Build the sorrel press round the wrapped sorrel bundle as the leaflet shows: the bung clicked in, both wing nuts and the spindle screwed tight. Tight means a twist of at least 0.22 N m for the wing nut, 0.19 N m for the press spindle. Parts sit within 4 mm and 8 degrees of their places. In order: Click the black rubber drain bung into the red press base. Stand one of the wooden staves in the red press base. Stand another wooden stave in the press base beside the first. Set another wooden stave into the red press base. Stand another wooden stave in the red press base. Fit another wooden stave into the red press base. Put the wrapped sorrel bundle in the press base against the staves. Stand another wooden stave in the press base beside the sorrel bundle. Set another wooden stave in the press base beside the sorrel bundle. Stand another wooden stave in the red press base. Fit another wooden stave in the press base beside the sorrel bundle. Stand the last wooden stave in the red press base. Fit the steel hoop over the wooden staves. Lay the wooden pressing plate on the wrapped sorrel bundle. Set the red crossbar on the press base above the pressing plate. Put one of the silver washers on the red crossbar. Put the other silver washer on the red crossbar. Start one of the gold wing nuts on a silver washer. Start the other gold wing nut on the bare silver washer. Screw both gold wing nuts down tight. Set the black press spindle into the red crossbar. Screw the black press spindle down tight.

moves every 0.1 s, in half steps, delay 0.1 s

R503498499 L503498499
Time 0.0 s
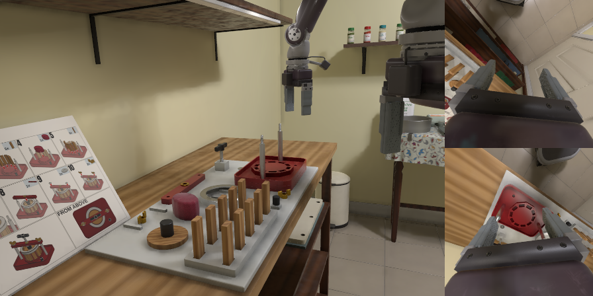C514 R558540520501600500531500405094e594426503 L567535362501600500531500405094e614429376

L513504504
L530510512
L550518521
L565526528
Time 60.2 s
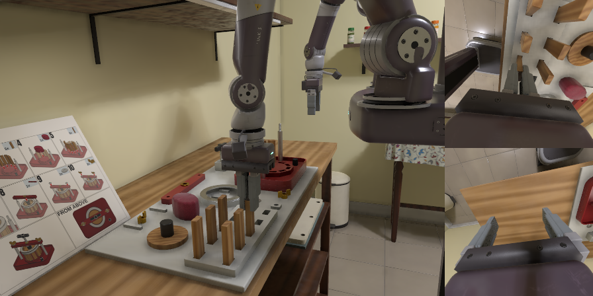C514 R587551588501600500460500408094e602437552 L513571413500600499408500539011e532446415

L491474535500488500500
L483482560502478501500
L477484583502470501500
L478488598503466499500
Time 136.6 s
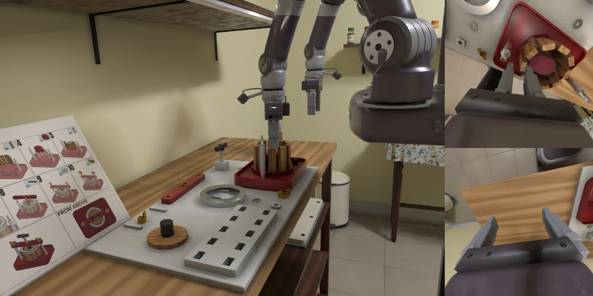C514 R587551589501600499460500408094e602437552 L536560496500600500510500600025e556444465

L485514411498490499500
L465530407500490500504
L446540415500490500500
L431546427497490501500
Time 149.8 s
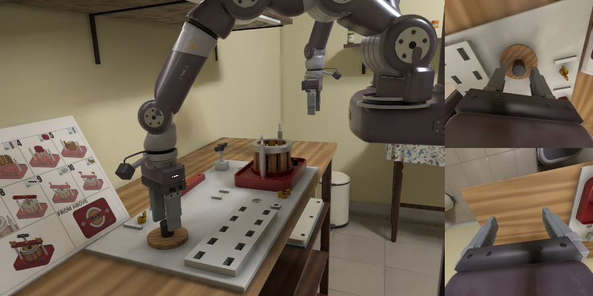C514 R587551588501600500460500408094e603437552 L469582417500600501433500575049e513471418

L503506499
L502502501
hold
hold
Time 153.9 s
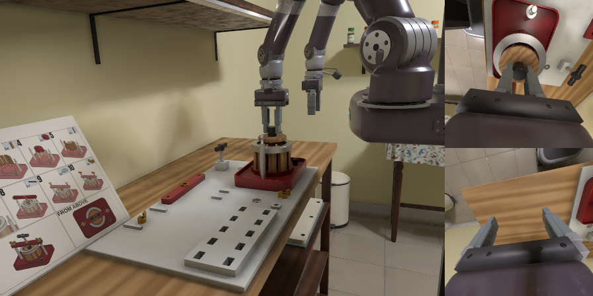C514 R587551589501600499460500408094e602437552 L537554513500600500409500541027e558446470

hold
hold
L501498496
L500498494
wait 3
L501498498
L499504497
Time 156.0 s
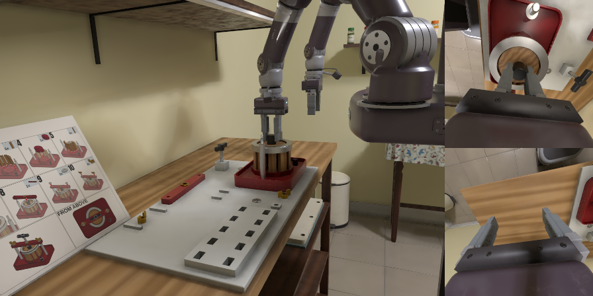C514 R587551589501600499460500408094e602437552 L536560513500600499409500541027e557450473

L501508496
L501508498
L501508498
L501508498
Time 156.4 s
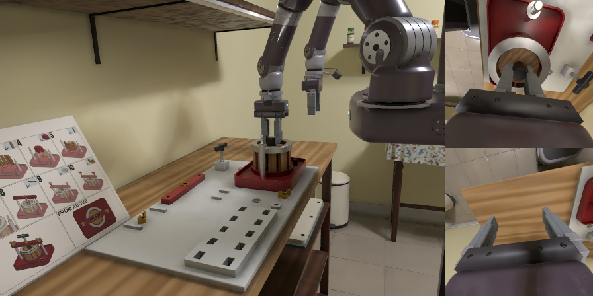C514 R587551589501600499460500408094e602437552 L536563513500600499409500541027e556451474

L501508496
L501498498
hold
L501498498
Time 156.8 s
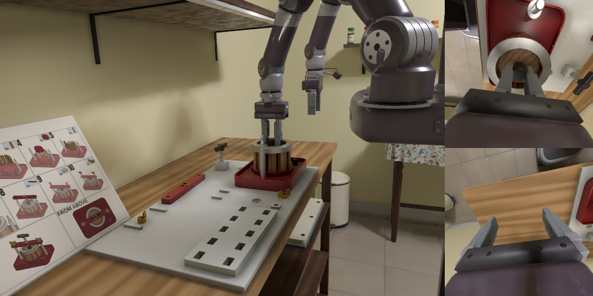C514 R587551589501600500460500408094e602437552 L536563513500600499409500541027e556452474

hold
hold
hold
L501498496500500500513
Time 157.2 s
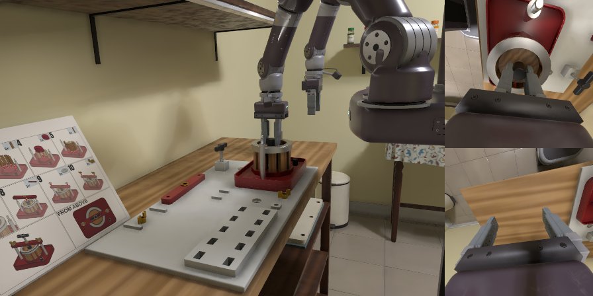C514 R587551589501600500460500408094e602437552 L536563513500600499409500541027e556452474

hold
hold
hold
hold
L501480498
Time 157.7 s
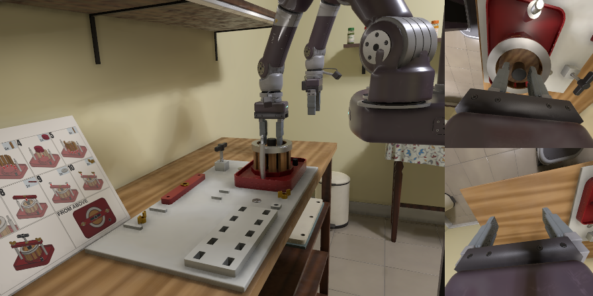C514 R587551589501600499460500408094e602437552 L536563513500600499409500541040e556452474

L501458498
L492458493
L478472489
L451484482
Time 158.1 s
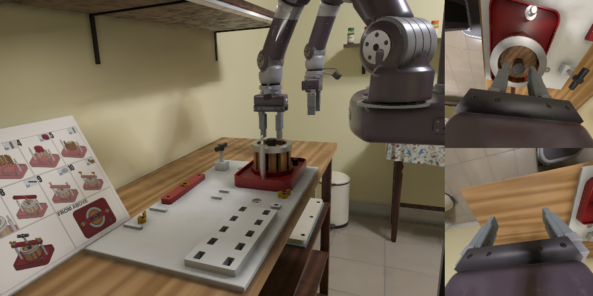C514 R587551589501600499460500408094e602437552 L535557512500600499409500541040e557448471

L426494476502498501506
L409508468
L401518463500498500504
L401528463500498500500
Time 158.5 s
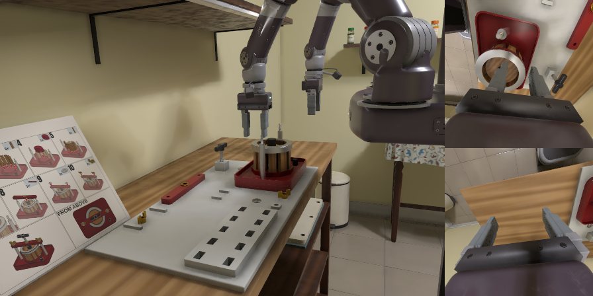C514 R587551589501600499460500408094e602437552 L521556508500600500408500540046e549449468

L404538466501498503503
L406546465501498503500
L408550466
L408554468499498502500
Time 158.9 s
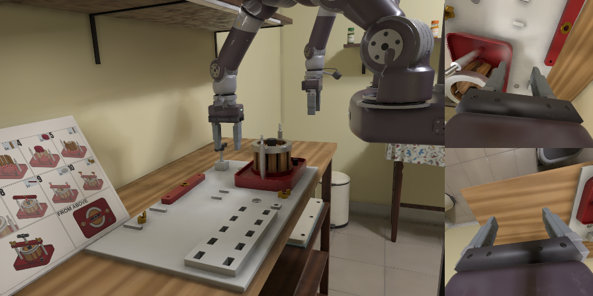C514 R587551589501600500460500408094e603437552 L499564501501600500408501539053e535459466

L408554468
L414552468501498503500
L420548469
L436540477
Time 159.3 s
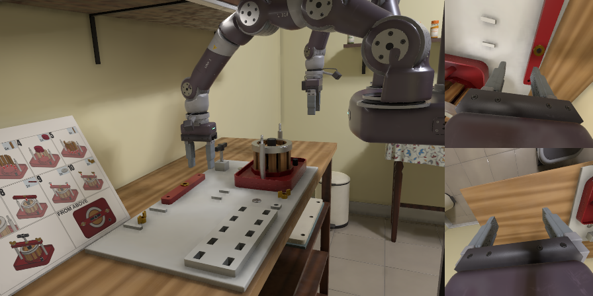C514 R587551589501600500460500408094e603437552 L479576495502600500407501538053e523475463

L457530484
L478518491
L493508496
hold
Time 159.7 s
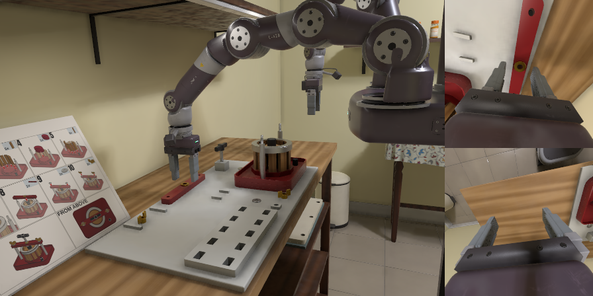C514 R587551589501600500460500408094e603437552 L469583491501600500407501537053e518487460

hold
hold
hold
hold
L499512497500498500500
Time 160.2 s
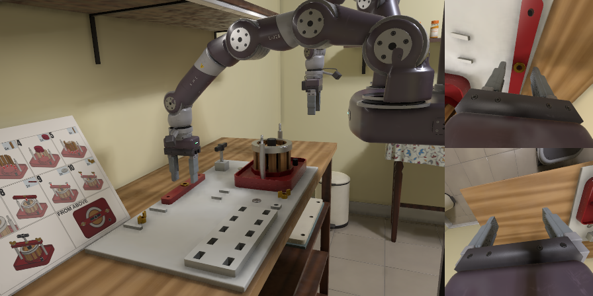C514 R587551589501600499460500408094e603437552 L469583491500600500407500537053e518487460

L498526499
L501530498
L501524498
L501514498
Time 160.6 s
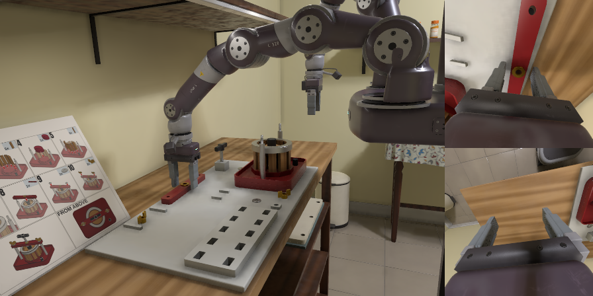C514 R587551589501600499460500408094e603437552 L469588491501600500407501537053e517491461

L503506499
hold
hold
hold
L501498496500500500460
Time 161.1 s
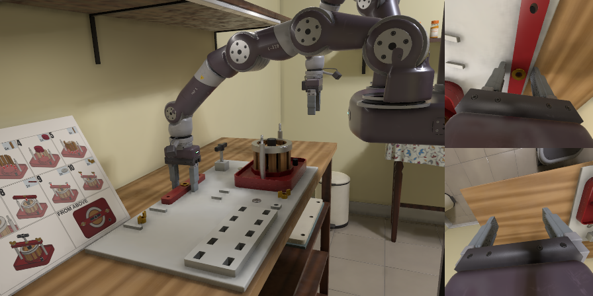C514 R587551589501600499460500408094e603437552 L469590491500600500407500537053e517493461

L501498496500500500460
L501498498500500500462
hold
L501486498
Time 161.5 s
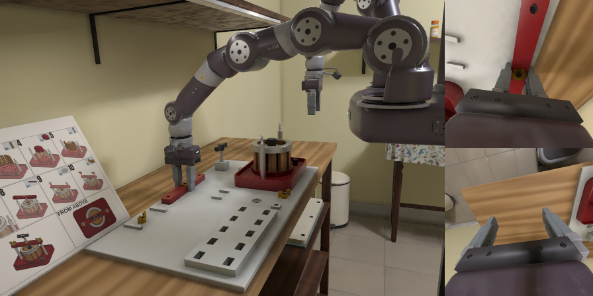C514 R587551589501600499460500408094e603437552 L469590491501600500407501537032e517493461

L501466498
L514450502
L535444507
L558440515500502500500
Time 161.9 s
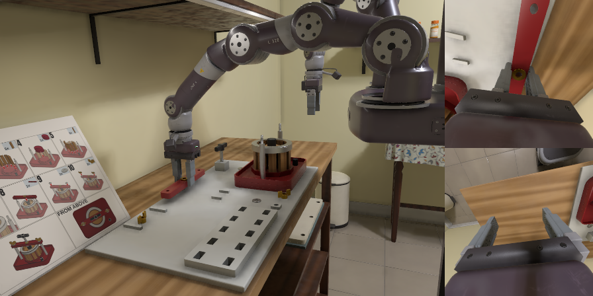C514 R587551589501600499460500408094e603437552 L469584492500600500407500537032e518487461

L577438523
L589436525
L591436526
L591436526501502498500
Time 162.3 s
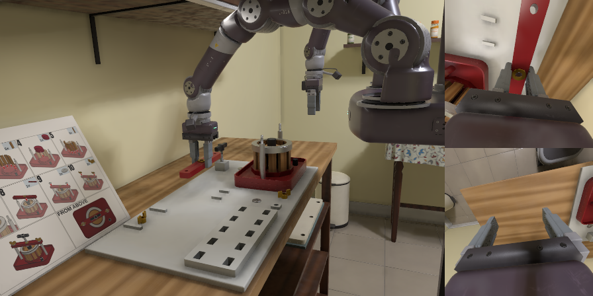C514 R587551589501600499460500408094e603437552 L487570497499600500407499537032e530465464

L591436526
L592438526499502497500
L594440527499502497500
L596442527
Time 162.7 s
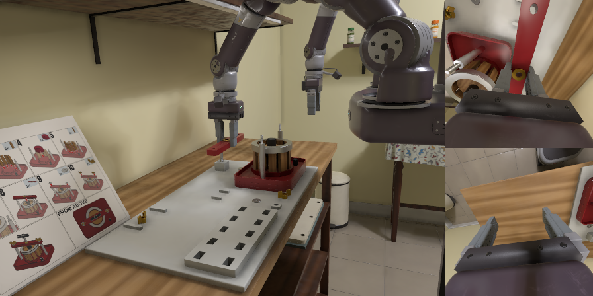C514 R587551589501600499460500408094e603437552 L504559502499600500408499538032e540454465

L598448528501502498500
L596460527501504498500
L591474526
L573490520
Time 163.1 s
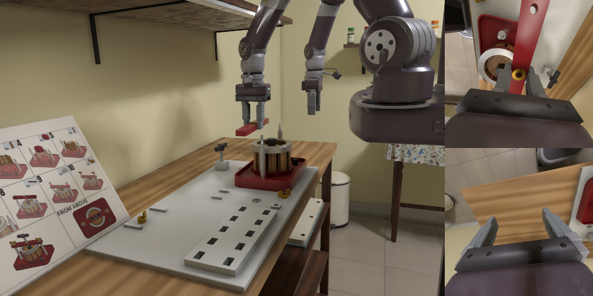C514 R587551589501600499460500408094e602437552 L524548509499600501408499540032e553444466

L550502514
L527506507
hold
L503498497
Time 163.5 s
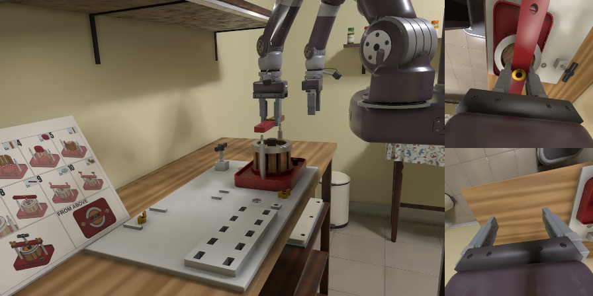C514 R587551589501600499460500408094e602437552 L536548512500600500408499540032e559443467

L501498496
hold
hold
hold
hold
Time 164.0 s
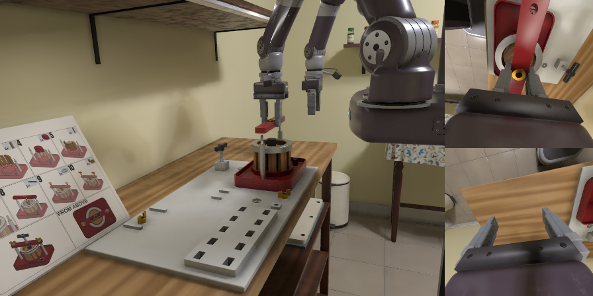C514 R587551589501600499460500408094e602437552 L536548512500600500408500540032e559443468

L503498499
L502502501499500497500
L502506501
L501508498
L501508498
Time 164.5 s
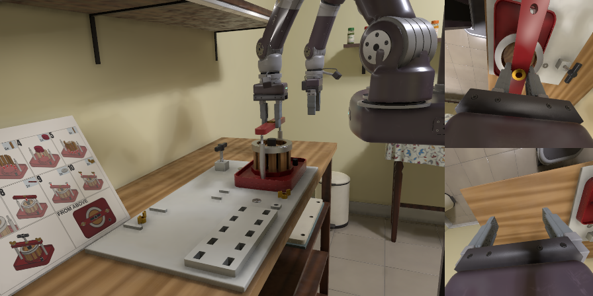C514 R587551589501600499460500408094e602437552 L536550513501600500408501540032e559444469

L501506496
L501506496
L501506496
L501508498
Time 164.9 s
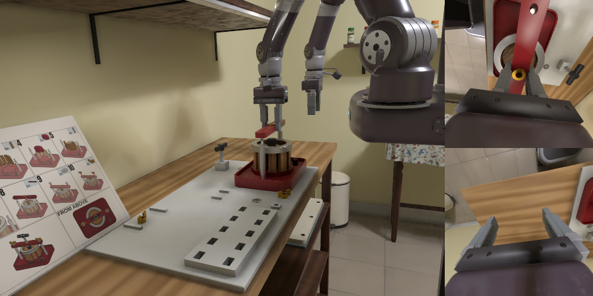C514 R587551589501600499460500408094e602437552 L536552513501600500408501540032e558445469

L501508498
L501506496
L501506496
L501506496
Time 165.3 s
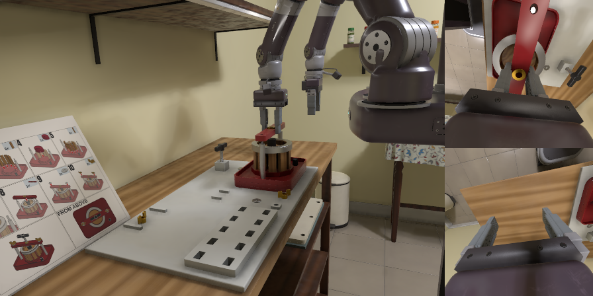C514 R587551589501600499460500408094e602437552 L536555513501600500408501540032e557447471

L501508496
L501508496
L501506498
L501506498
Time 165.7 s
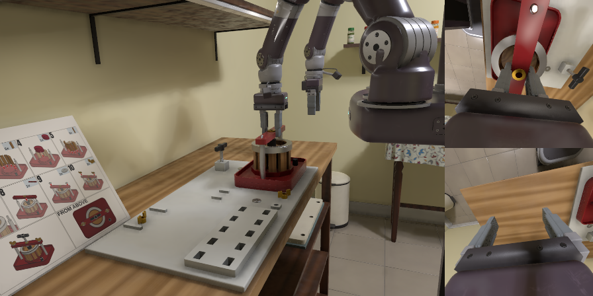C514 R587551589501600499460500408094e602437552 L536557513501600500408501540032e557448471

L501506496
L501510496
L501498498500500500500
hold
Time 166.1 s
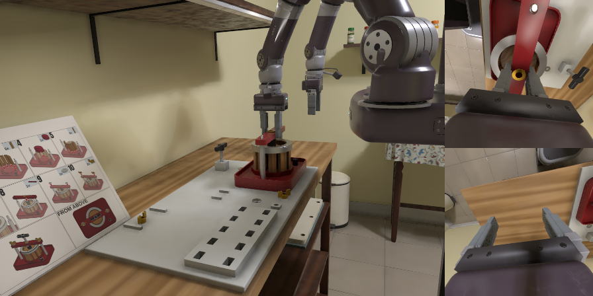C514 R587551589501600500460500408094e602437552 L536557513500600500409500540032e557448472

hold
L501498496
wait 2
L501498496500500500514
hold
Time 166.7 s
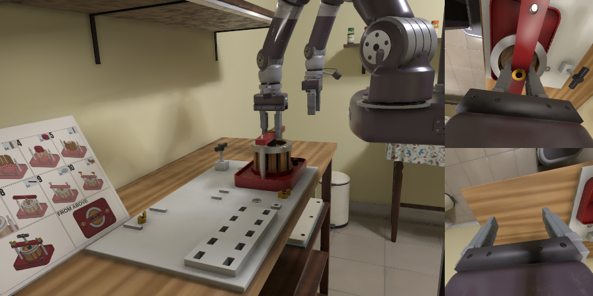C514 R587551589501600499460500408094e602437552 L536557513501600500409501540032e557448471

hold
hold
hold
L503482497
L501460496
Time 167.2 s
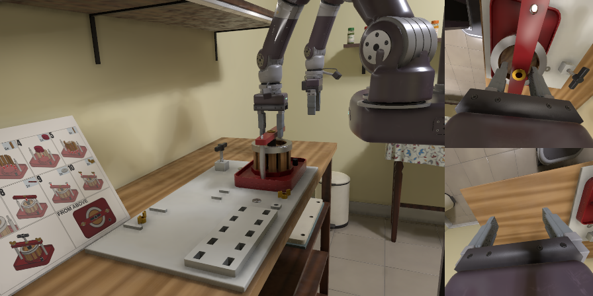C514 R587551589501600499460500408094e602437552 L536557513501600500409501540046e557447471

L499454489
L496462480
L487476456
L476486431500500500497
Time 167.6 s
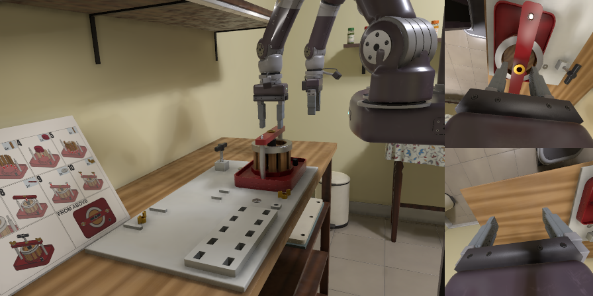C514 R587551589501600499460500408094e602437552 L536549511500600500409500540046e559443467

L470494410
L469500397499500502500
L469508395
L470520400
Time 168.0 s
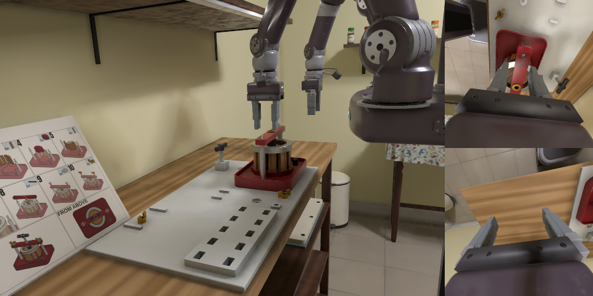C514 R587551589501600499460500408094e602437552 L529548491500600501409500541043e555436454

L474546418
L479572436
L483592448
L487600456
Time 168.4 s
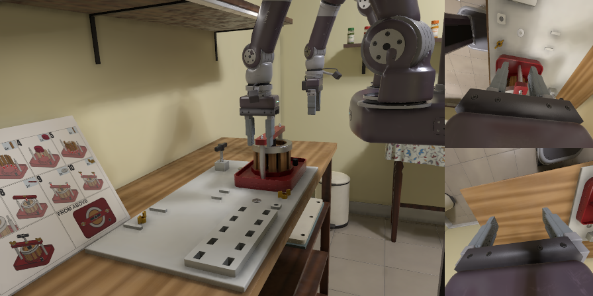C514 R587551589501600499460500408094e602437552 L524557476501600501409500541043e549440451

L488600458
L490594461
L494576468
L495554477
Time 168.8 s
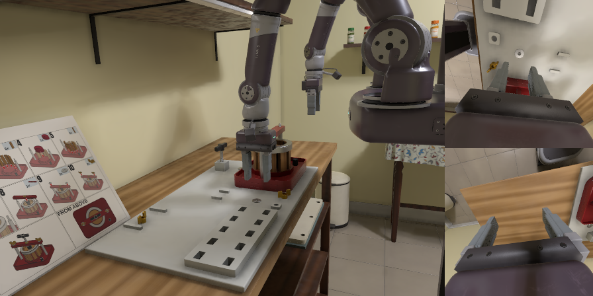C514 R587551589501600500460500408094e602437552 L521579467501600500409501541043e537455454

L498532487
L501514492
hold
hold
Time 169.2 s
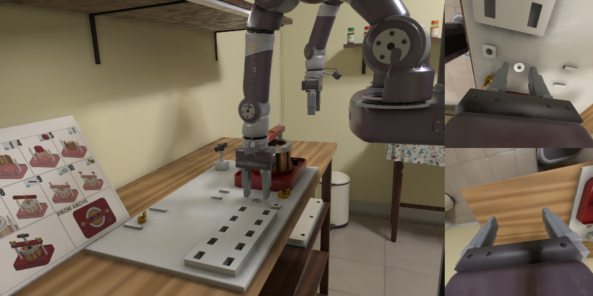C514 R587551589501600500460500408094e603437552 L520587464501600500409500541043e534462454

hold
hold
hold
L501502498
L501506498
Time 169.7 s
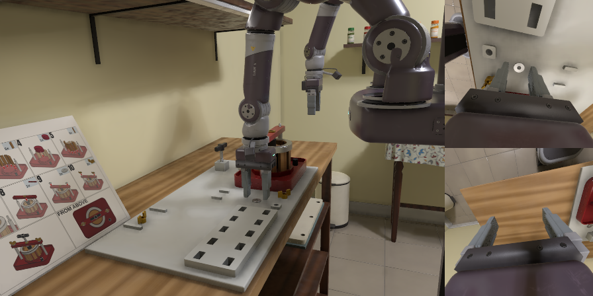C514 R587551589501600499460500408094e602437552 L520587464500600500409500541043e534462454

L501508498
L501508498
L501508498
L501508498
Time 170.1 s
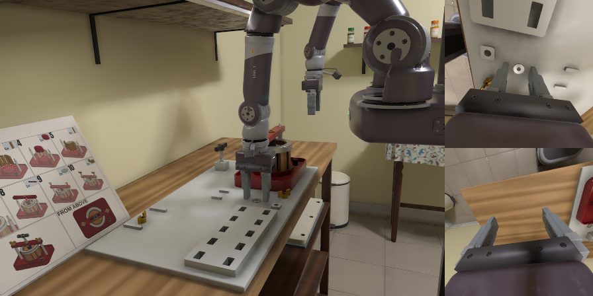C514 R587551589501600499460500408094e602437552 L520589465500600500409500541043e533463455

L501508496
L501508496
L501498498
hold
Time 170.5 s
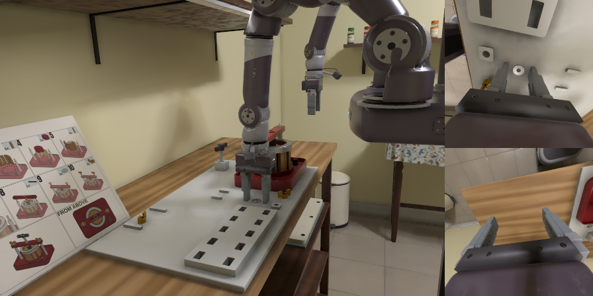C514 R587551589501600499460500408094e602437552 L520590465500600500409500541043e532465455

hold
hold
hold
hold
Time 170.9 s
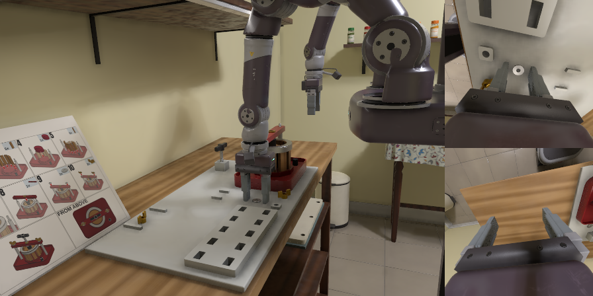C514 R587551589501600500460500408094e602437552 L520590465500600500409500541043e533464455

L501500496500500500460
L501500496500500500460
L499498497499500502468
L501500498500500500500
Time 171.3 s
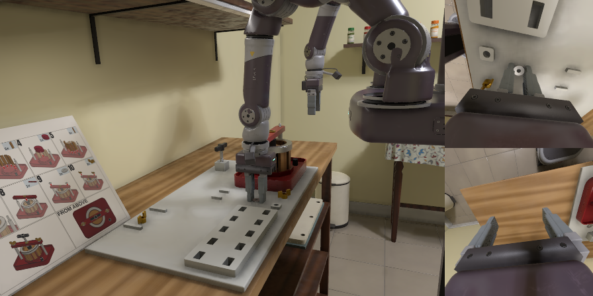C514 R587551589501600499460500408094e602437552 L520590464500600500409500541022e533464455

L503490499
L503468499
L503444505
L506426515
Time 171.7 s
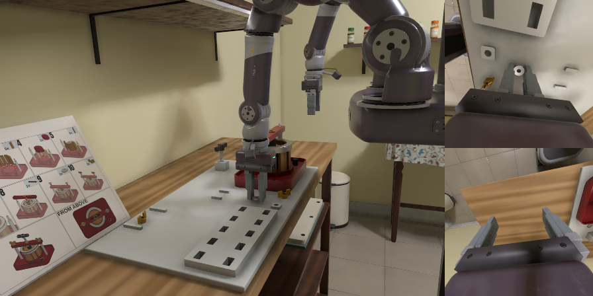C514 R587551589501600499460500408094e602437552 L520587464500600500409500541022e534462455

L510414527
L510406535
L511404537
L512404540
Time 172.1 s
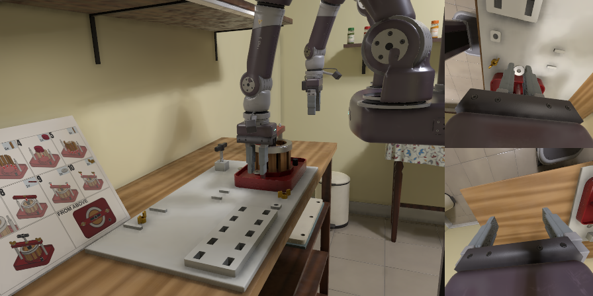C514 R587551589501600499460500408094e602437552 L521569470499600500409499541022e543447453

L516412547
L519430559
L519452569
L521476572
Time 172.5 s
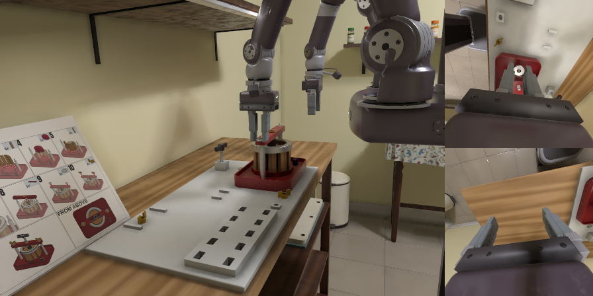C514 R587551589501600500460500408094e602437552 L525549483499600500409499540022e554436453

L519496563
L512508542
L506512519
hold
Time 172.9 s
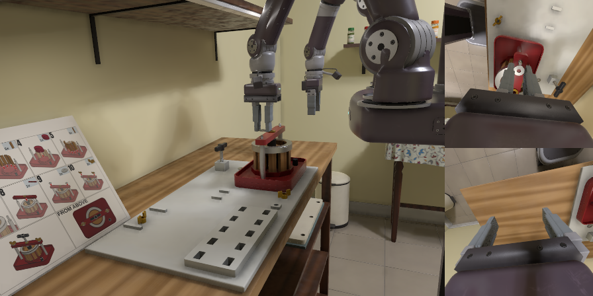C514 R587551589501600499460500408094e602437552 L528549494500600499409500541022e555439459

L501502498
L501500498
hold
hold
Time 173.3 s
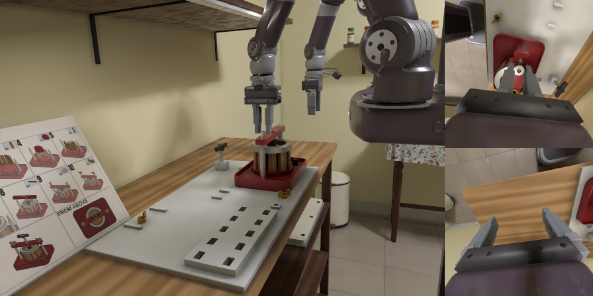C514 R587551589501600500460500408094e602437552 L528550495500600500409500541022e555439459

hold
hold
L499498496
L499498491
L497498489
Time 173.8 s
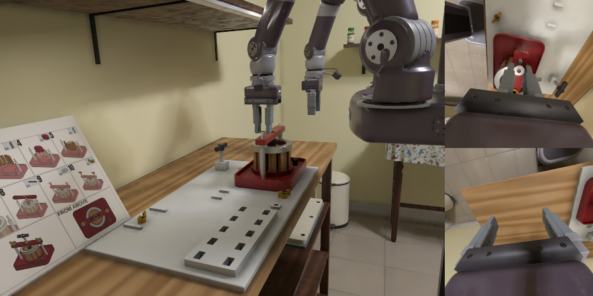C514 R587551589501600499460500408094e602437552 L528550495500600500409500541022e555439459

L496498488
L496498486498500499500
L496500486
L497502489
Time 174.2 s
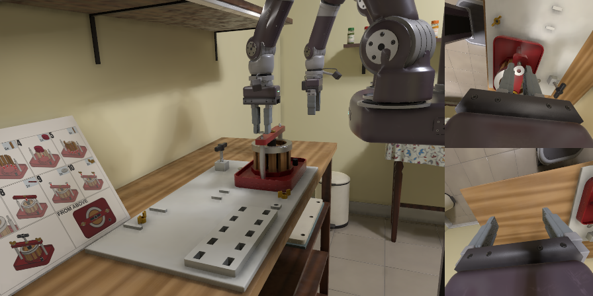C514 R587551589501600499460500408094e602437552 L527550492500600499409500540022e554439458

L498504493
L499506496
L501508498
L501508498
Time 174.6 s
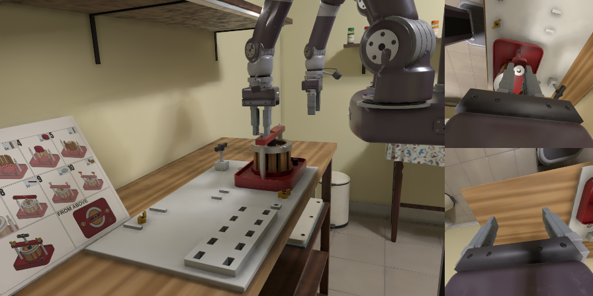C514 R587551589501600499460500408094e602437552 L526551491500600499409501541022e554439458

L501508498
L501508498
L501508498
L501508498
